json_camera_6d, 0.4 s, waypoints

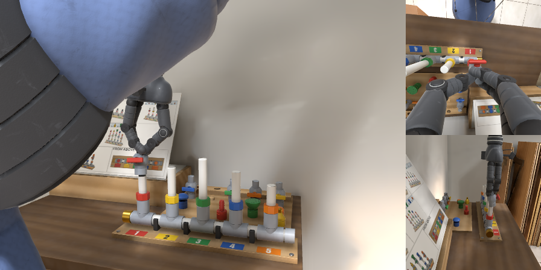R -141 30 764, -11 98 16, -95 -15 27, 0, tips 0 -7 173, 15 -1 172, -15 21 180. Camera 1168, -1 -99 -14
{"arm": {"position": [-0.141, 0.030, 0.764], "rotation": [-0.294, 0.123, -0.948, -0.949, -0.154, 0.274], "gripper": 0.000, "thumb": [0.000, -0.007, 0.173], "index": [0.015, -0.001, 0.172], "middle": [-0.015, 0.021, 0.180]}}

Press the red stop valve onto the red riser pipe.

{"arm": {"position": [-0.137, 0.028, 0.758], "rotation": [-0.285, 0.252, -0.925, -0.950, -0.205, 0.237], "gripper": 0.000, "thumb": [0.000, 0.015, 0.160], "index": [0.015, -0.012, 0.167], "middle": [-0.015, -0.009, 0.166]}}
